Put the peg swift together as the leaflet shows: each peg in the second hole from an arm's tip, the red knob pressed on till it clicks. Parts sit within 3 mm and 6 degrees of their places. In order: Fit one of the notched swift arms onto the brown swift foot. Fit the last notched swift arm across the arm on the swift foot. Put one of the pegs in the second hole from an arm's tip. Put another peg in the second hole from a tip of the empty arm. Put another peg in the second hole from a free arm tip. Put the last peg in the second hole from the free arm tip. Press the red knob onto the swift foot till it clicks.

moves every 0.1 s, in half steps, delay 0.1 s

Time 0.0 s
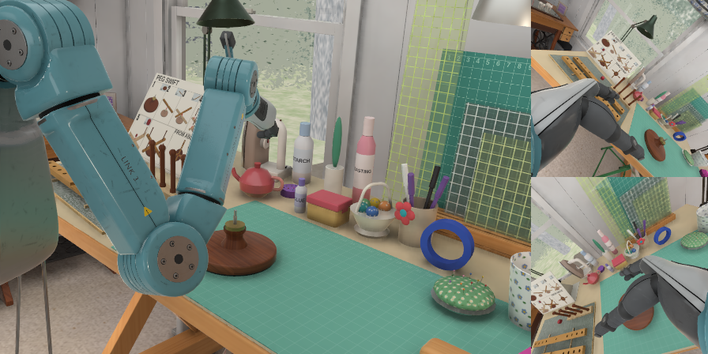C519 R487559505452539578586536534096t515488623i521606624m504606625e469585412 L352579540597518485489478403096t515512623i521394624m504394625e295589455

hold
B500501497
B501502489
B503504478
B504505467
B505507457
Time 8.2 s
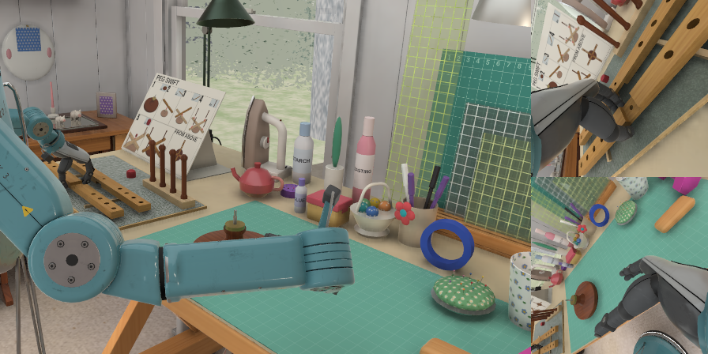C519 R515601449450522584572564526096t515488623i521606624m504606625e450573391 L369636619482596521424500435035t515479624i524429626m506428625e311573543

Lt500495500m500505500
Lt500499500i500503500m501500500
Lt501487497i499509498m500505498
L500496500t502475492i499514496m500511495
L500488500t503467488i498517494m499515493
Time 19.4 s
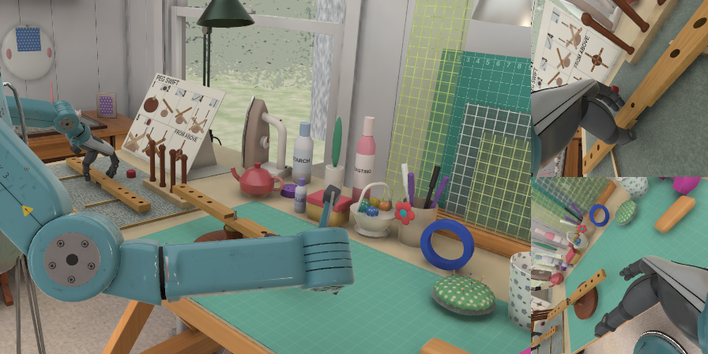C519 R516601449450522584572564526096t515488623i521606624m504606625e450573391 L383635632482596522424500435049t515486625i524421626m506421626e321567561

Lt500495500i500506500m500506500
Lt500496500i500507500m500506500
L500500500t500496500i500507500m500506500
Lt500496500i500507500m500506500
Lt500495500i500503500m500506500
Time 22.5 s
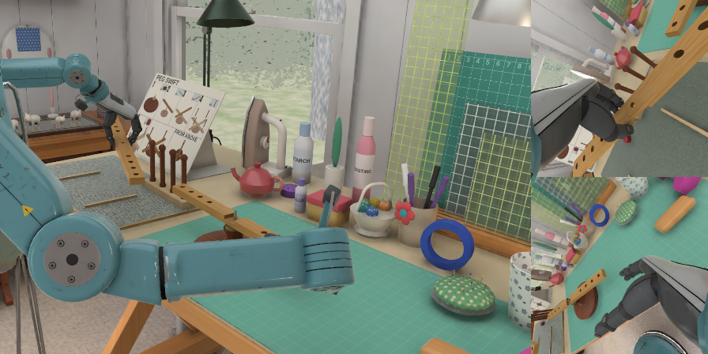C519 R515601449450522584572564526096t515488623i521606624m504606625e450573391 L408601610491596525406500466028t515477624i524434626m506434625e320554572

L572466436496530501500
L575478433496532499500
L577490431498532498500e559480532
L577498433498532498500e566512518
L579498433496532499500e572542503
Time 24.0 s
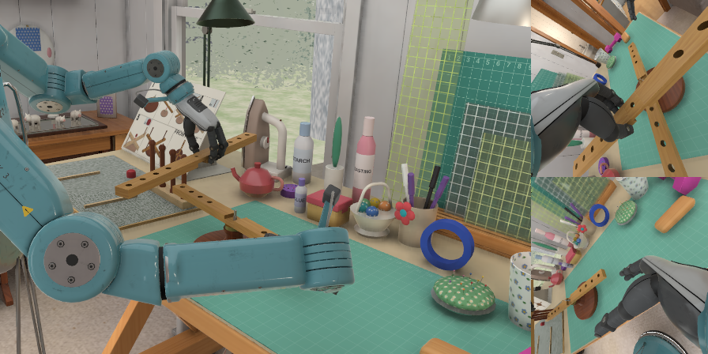C519 R516601449450522584572564526096t515488623i521606624m504606625e450573391 L470594556511598519414500551028t515476624i524434626m506434625e377563573

L570536436498530498500m500514495
L569544441498528498500
L561550446498524500500
L553548454498522500500
L537542467500516498500
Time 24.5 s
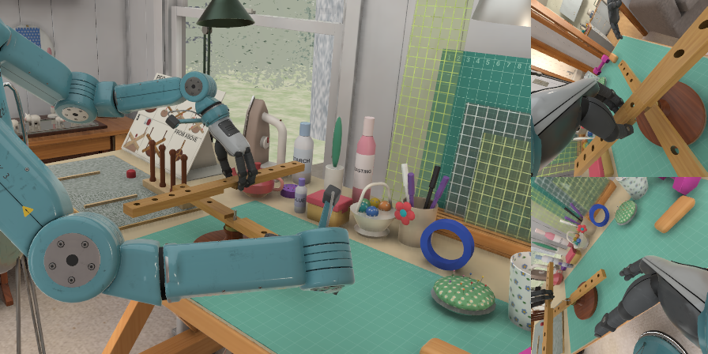C519 R516601449450522584572564526096t515488623i521606624m504606625e450573391 L489604540515598514431501572028t515476624i524434626m507433625e397564561

L521536480500508498500
L509524492
L502514498
L500506500500500500500
hold
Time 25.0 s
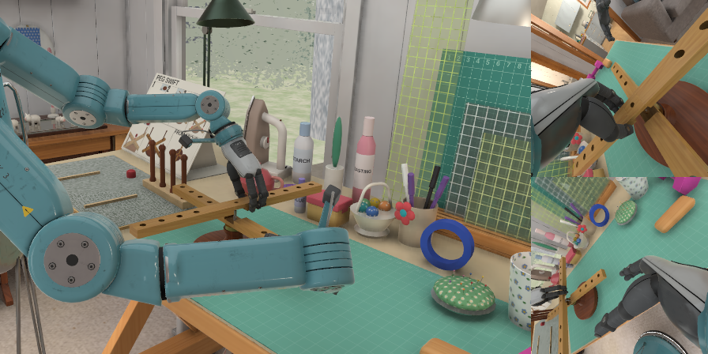C519 R516601449450522584572564526096t515488623i521606624m504606625e450573391 L494612534517598512436502577028t515476624i524434626m507433625e402565554

hold
hold
L498500502
L497504505500498502500
L497512505
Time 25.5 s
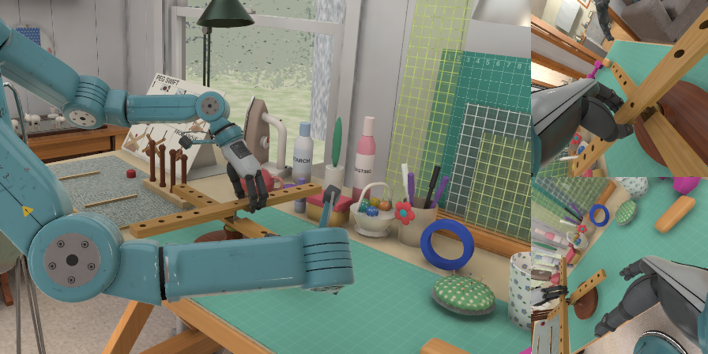C519 R516601449450522584572564526096t515488623i521606624m504606625e450573391 L494613535517598512437502577028t515476624i524434626m507433625e402565554

L497518505
L498518500
L500516500
L500514500
L500510500
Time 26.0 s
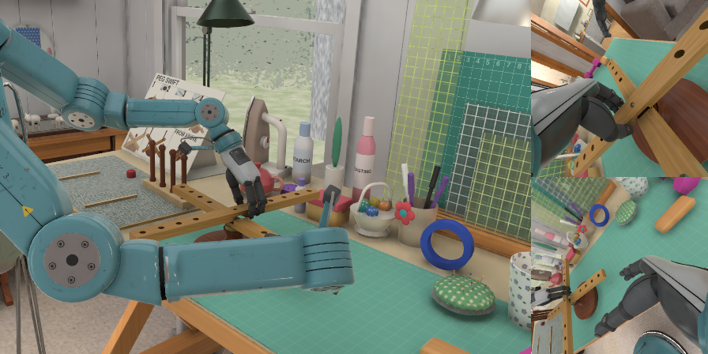C519 R516601449450522584572564526096t515488623i521606624m504606625e450573391 L494617535516598512436501577028t515476624i524434626m507433625e402566553

L500508500
L500510500
L500510500
L500510500
hold
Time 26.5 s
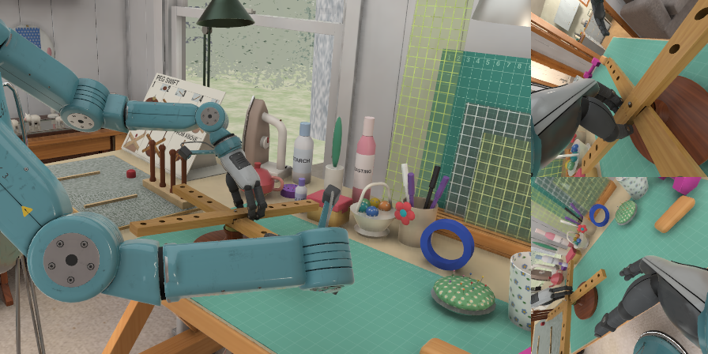C519 R515601449450522584572564526096t515488623i521606624m504606625e450573391 L494619535516598512436501577028t515476624i524434626m507433626e402566553

hold
L498510500502498500500
L498508500504498497500
L498508500507498495500t505468488
L498506498509500492500
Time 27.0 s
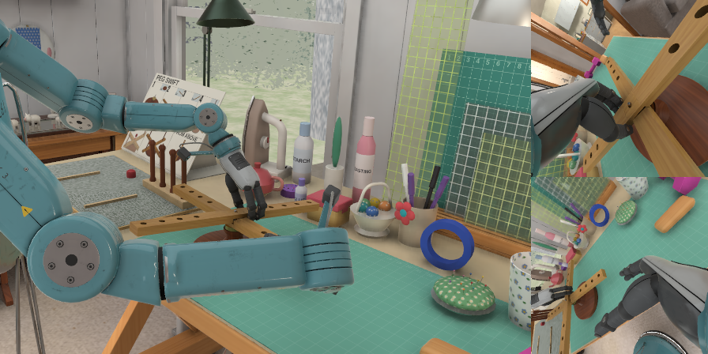C519 R515601449450522584572564526096t515488623i521606624m504606625e450573391 L494619535518597514435501576027t515476624i524434626m507433626e401567553

L498506498508500490500
L498506498507502493500
L498506498503504495500
L500508498502506498500
L500510500
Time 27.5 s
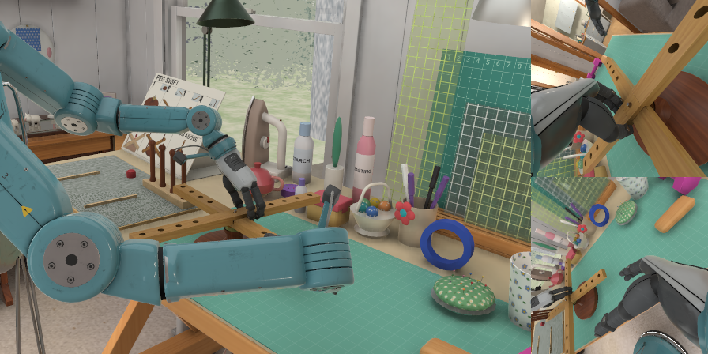C519 R515601449450522584572564526096t515488623i521606624m504606625e450573391 L494618535525595518437502577028t515477624i524434626m507433625e398569554

L500510500500498502500
L498510502500492502500
L496510503500488500500
L496510503502490500500
R500500500 L498504502502494500500
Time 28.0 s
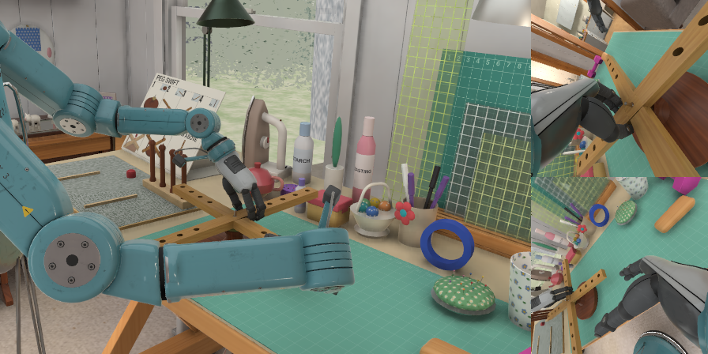C519 R516601449450522584572564526096t515488623i521606624m504606625e450573391 L493620535524595519433502574028t515476624i524434626m507433626e398570554

L500504500500500500500
L502504500500506500500
L502506500
L500510498502504502500
L500510498
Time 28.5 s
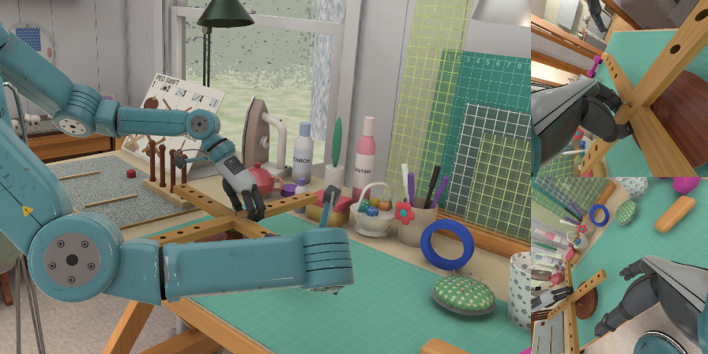C519 R516601449450522584572564526096t515488623i521606624m504606625e450573391 L494620535524595519434502575028t516476624i524434626m507433626e398570553

L500510498
L498512500
hold
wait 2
Lt503483496i499509497m499508497
Lt501500500i500501500m500501500
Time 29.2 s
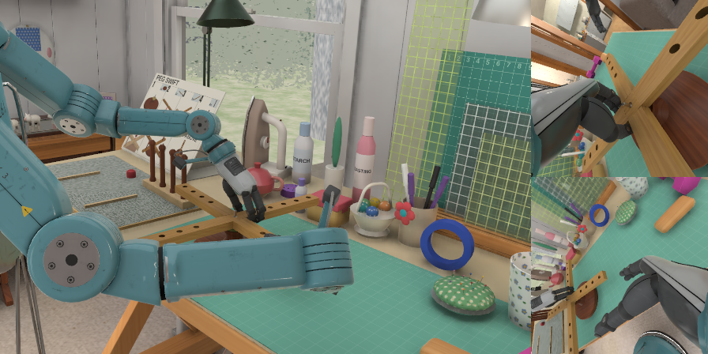C519 R515601449450522584572564526096t515488623i521606624m504606625e450573391 L494621535524595519434502575028t515477624i524434626m507433626e398570553

Lt500501500i500499500m500499500
Lt500501500i500498500m500498500
L498510500502502502500t500501500i500498500m500498500
L498504500t500502500i500497500m500498500
L500496500t500507500i500490500m500492500
L500486500t500509500i500485499m500487499
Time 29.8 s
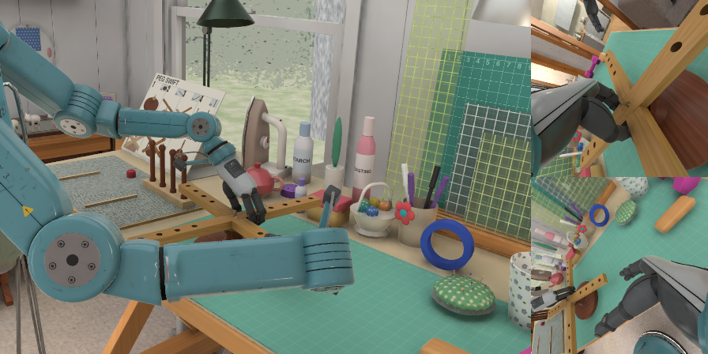C519 R516601449450522584572564526096t515488623i521606624m504606625e450573391 L494622535524595520435501576034t515479624i523431626m507430626e398570553

L498468502500498500500t500506500i500485499m499489499
L494454509500496500500t500494500i500504499m499505499
L482450524500492498500t500492500i500508500m500506500
L467454543499486496500i500512500m500506500
L451464564499478494500t500496500i500504500m500505500
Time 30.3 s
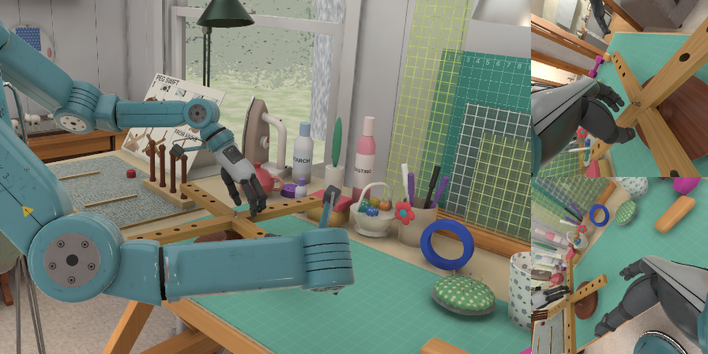C519 R516601449450522584572564526096t515488623i521606624m504606625e450573391 L492613537524595521433501574042t515481624i524423625m506424625e396568557

L441472578499472494500t500501500i500499500m500501500
L436480585499470492500t500493499i500502500m500504499
L437482587499470492500t500499500i500502500m500502500
L435482587499468494500t500495499m500503499
L435480587499468494500t501488498i499506499m500507499
